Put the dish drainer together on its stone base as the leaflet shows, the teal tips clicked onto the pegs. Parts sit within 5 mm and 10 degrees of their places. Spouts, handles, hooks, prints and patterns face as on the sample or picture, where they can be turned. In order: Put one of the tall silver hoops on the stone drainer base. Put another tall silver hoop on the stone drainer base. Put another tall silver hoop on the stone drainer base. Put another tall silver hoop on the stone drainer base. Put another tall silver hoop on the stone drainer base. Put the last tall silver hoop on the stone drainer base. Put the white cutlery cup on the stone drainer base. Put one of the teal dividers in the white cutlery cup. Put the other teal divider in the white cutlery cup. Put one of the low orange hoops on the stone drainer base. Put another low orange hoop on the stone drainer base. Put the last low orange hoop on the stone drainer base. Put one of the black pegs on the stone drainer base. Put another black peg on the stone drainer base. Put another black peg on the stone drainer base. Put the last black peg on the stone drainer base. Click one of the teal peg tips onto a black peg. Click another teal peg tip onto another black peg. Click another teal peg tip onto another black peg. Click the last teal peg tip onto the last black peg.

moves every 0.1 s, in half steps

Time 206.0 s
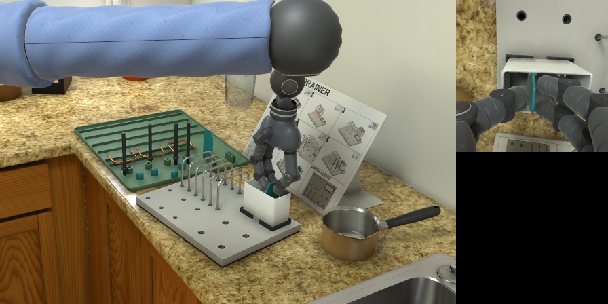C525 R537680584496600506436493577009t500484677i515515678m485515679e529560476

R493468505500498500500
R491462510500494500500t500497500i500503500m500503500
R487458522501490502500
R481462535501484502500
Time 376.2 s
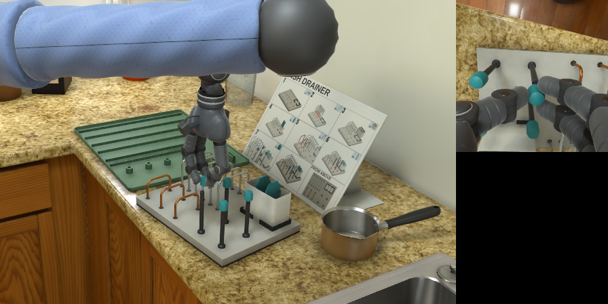C525 R496669567497600504436495577008t500486676i515516678m485516678e525556464

R486508492
R494510496
R496512500
R496512501
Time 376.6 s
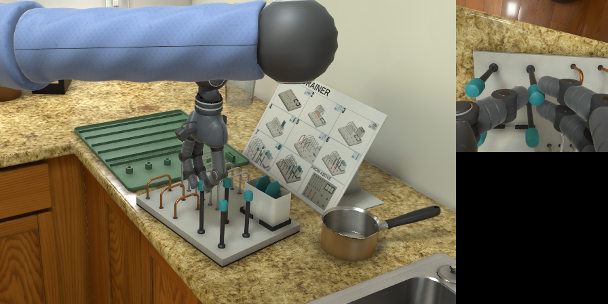C525 R495672567496600505436494577008t500486676i515516678m485516678e525558463

R496512501
R497510499
R497506499
hold
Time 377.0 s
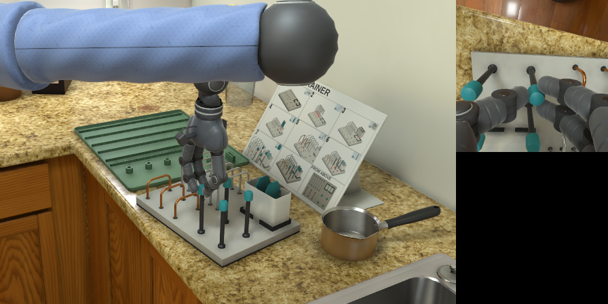C525 R495674567496600505436494577008t500486676i515516678m485516678e525559463

hold
hold
R496502500t500503499i500498499m500496498
R496506500t500499500i500499500m500499500
R496508500t500499500i500502500m500502500
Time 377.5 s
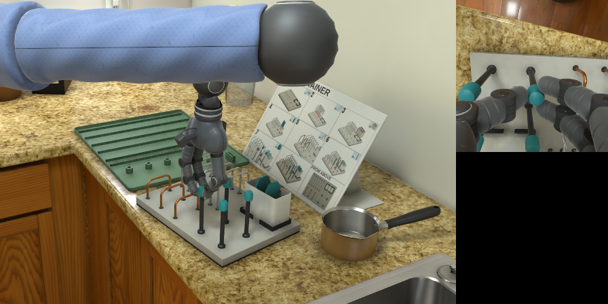C525 R495675567496600505436494577009t500485677i515516678m485516678e525559463

R497506499t500498500i500503500m500503500
R497504499t500497500i500505500m500504500
Rt500497500m500503500
Rt500497500i500501500
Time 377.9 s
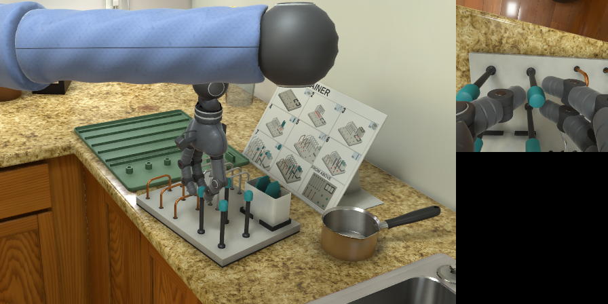C525 R495677566496600505436494577017t500481677i515520678m485520678e525560464

Rt500497500
R496494501499500498500
R496484501
R498474501
R497468499
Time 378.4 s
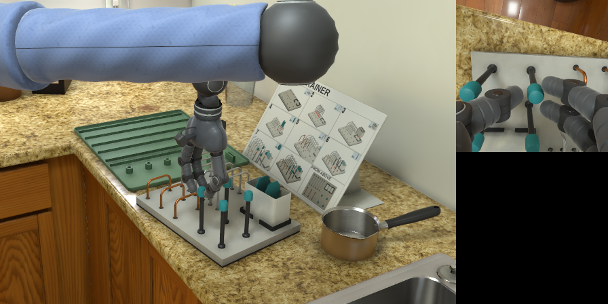C525 R495675567497600505436495577019t500479677i515520678m485520678e525559464

R494470500t500505500i500497501m500495500e496492495
R487478510494498496500i500496501m500494500e505474530
R482486520490498495500t500505500i500495500m500494500
R483494517492500497500t500505500i500494500m500494500
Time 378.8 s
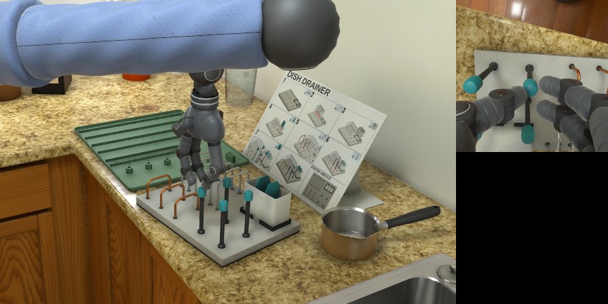C525 R494670568499600503436497576011t500483677i515517678m485516678e526554470

Rt500505500i500494500m500494500
Rt500505500i500495500m500494500
R498498494t500505500i500494500m500495500
R497500499t500503499i500497499m500497499
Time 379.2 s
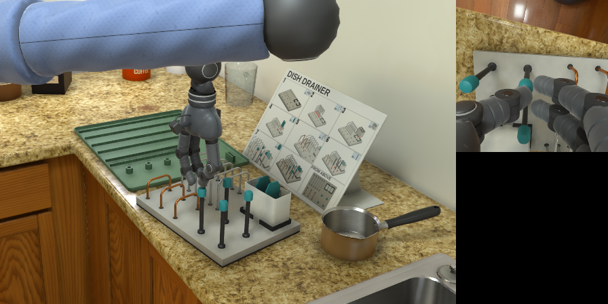C525 R493670569499600500436499577000t500490677i515510678m485509679e526553472

R496502501t500506498i500495498m500495498
R496504501t500508496i500494497m500493497
R497508499t500507497
R502514493
